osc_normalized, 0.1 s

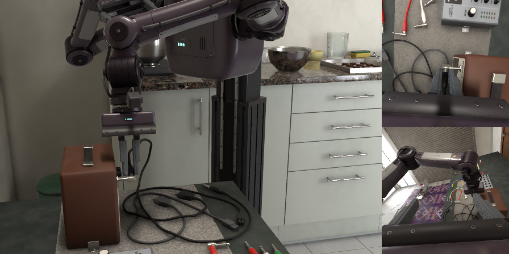R 366 2 451, 31 91 -27, 89 -38 -25, 110. L 586 226 151, 16 21 -96, 81 -58 1, 12. Camera 1162 915 505, -71 -64 -28, -67 74 0

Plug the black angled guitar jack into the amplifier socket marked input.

[0.000, 0.000, 0.000, 0.000, 0.000, 0.000, -1.00, 0.011, -0.010, -0.001, -0.010, -0.008, -0.009, 1.00]
